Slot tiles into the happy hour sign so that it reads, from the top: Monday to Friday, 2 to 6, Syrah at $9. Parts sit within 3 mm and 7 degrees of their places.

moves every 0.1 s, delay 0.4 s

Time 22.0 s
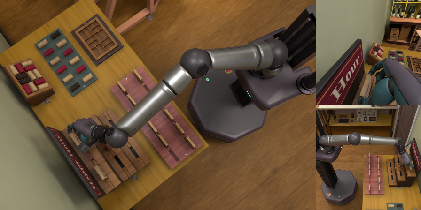C579 R421799275451580464440500580035t515512624i515580625m506545563r490542556l478542551e530744330

hold
hold
Rt500514498i501487498r500501500
R501499501t500505500i500496500
R503495502t500499500i500501500r500499500
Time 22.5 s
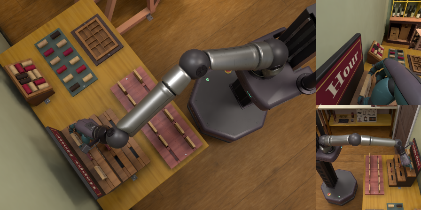C579 R421802275452580464440500580035t516512624i515580625m506545563r490542556l478542551e530745330

R507492505t500497500i500503500r500499500
R515491510t500496500i500504500
R524494516
R535506522m500499502r500500502l500499501
R543520527m500499506r500500504l500499503
R549532529r500499503l501498506
R552538530t499501500m500500506r500499506l500499504
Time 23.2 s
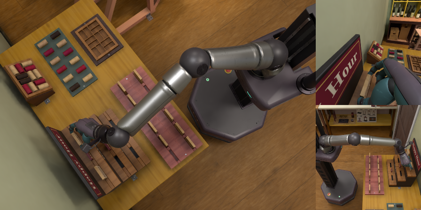C579 R422801276452580464440500580040t516510624i515583625m506545563r490542556l478542551e530742331

R552540530m500500506
R553541529r500499504l500500502
R552542529501500499500r500500502
R552543528m500500501r500500502
R551543528l500500502e502498507
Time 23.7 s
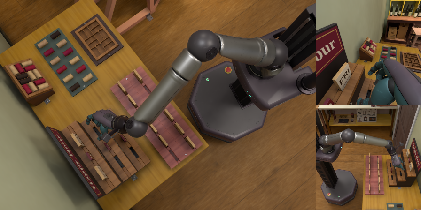C579 R439809286452580464440500580042t516508624i515585625m506544569r490541561l478540555e536730341

R551543528e498501507
R550542528e495505506
R548542526500500499500l501500501e493508504
R543538523l501499501e491511502
R536533520e490513502
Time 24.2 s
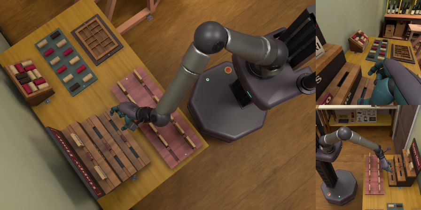C579 R459826297452580465440500580041t515508624i515585625m506544574r490540565l478540558e540724344

R527524515
R518517510
R511510505
hold
R502501501
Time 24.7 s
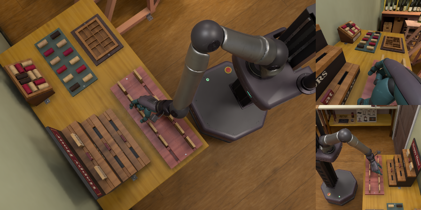C579 R479843307453581465440500580041t515508624i515585625m506544574r490540566l479539560e537728346

hold
hold
R501504501
R501509501
R501513501
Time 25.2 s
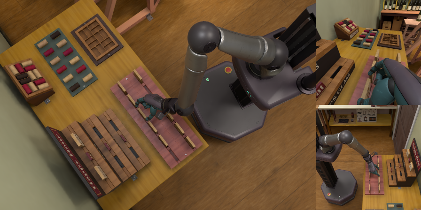C579 R482847309453581465440500580041t515508624i515585625m506544574r490540566l479539560e536730346

R500514501
R500511501
R500508501t500504500i500495500
R500505501
Rt500504500i500495500
Rt500501500i500499500
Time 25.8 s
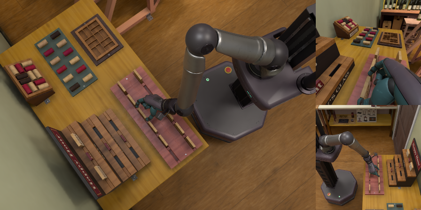C579 R482850309453581465440500580041t515508624i515585625m506544574r490540566l479539560e534732346

Rt500507500i500493500m500500499r500500499l500500499
R501495500t501514499i501486499m500500497r500500497l500500497
R501489500t501518498i502483498l501500497
R501477500m500500497r500500497
R500465500t501519497i502482497m500500497r500500497l501501497
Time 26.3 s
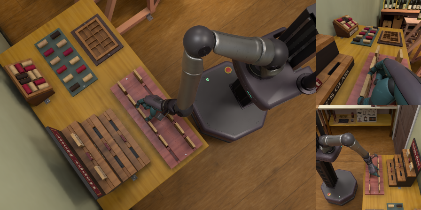C579 R482853309453581465440500580037t515511624i515582625m506544574r490540566l479539560e533735345

R499452496m500500497
R497443491m500500497r500500497l500500498e533460506
R494439481m500500497r500500497l500500498e534463503
R490440472
R485447461m500500497r500501498l500501498
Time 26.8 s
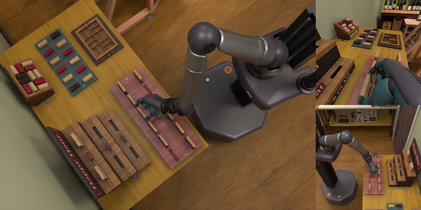C579 R482845309453581465440500580034t515513624i516580626m506544569r490540561l479540555e536730346

R482455453
R479464447
R478473442t502518498m500501498r499501499l500501499
R476482439
R475489438
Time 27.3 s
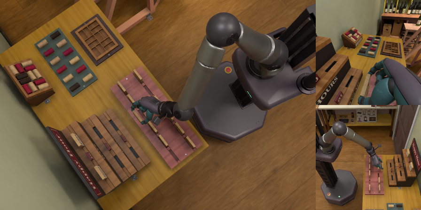C579 R478823299453581465440500580034t515513624i516580626m506544565r491541558l479540553e548716346

R475495438i501482497r500501499l500501499
R475500440
R478505448
R481507457
R485508470
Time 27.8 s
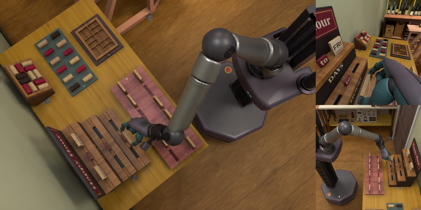C579 R468814275453581465440500580035t515512624i516580625m506545563r490542557l478541551e545720336

R490506481
R494504491
hold
hold
R500499501
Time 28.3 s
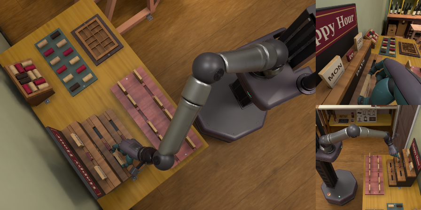C579 R460816256453581465440500580035t515512624i515580625m506545562r490542556l478542551e539733323

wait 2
R501501501
R500504502
R500508502
R500511502
R501514501
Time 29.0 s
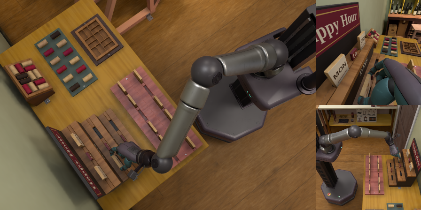C579 R458817254453581465440500580035t515512624i515580625m506545562r490542556l478542551e538736321

R501515501
R501514502
R500511502
hold
hold
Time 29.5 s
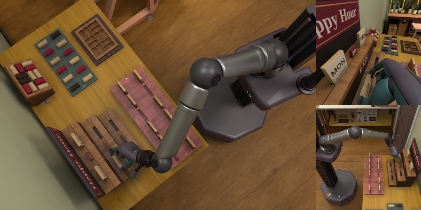C579 R458821254453581465440500580035t515512624i515580625m506545562r490542556l478542551e537737320

R501501501
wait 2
R501500501t500509499i501491499
R501498501t499500500i499500500
R503495503t500498500i500502500
R507491505t500496500i500504500
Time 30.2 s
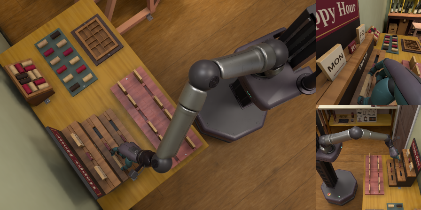C579 R458825254453581465440500580035t516512624i515580625m506545562r490542556l478542551e536739319

R516488510
R526488514
R540496517i500501500m500499504r500500503l500498503
R553505519i500501500m500499506r500499504l500499503
R562512519t500501500m500500506r500497504l501498506e512480507
R566516519m500500506r500499505l500499504
R567518518t499501500m500500506l500500503
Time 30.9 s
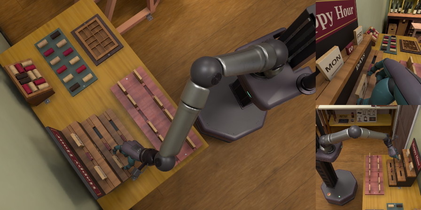C579 R464821257453581465440500580042t516508624i515584625m506545563r490542556l478542551e539733322

R567520518r500500504l500500502
R567520518r500500502
R566521518r500500502
R566522518l501500501
R566523517r500500501
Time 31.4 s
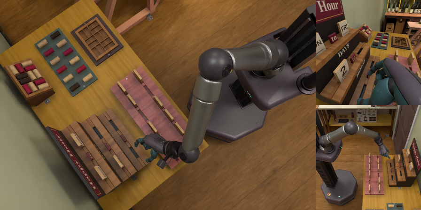C579 R486826263453581465440500580041t515508624i515585625m506544572r490541563l478540557e543727324

R565524517
R562525516l500499501
R554524515e500517475
R545522513
R532518510
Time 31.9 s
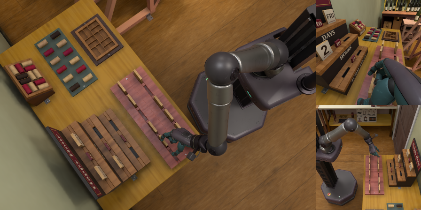C579 R512835270453581465440500580041t515509624i515585625m506544574r490540565l479540559e548725319

R522514506
R512509504
hold
R502501502
hold
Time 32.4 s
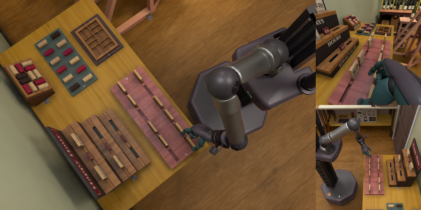C579 R533844275453581465440500580041t515509624i515585625m506544574r490540566l479539560e548730309

hold
hold
R500504501
R500509501
R501513501
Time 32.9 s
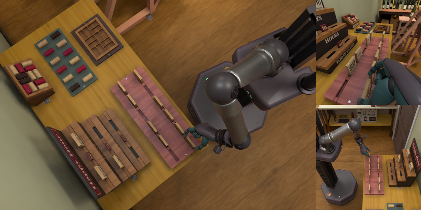C579 R536847276453581465440500580041t515509624i515585625m506544574r490540566l479539560e548733307

R501514501
R501511501
R500508501t500505500i500495500
R500505501
Ri500495500
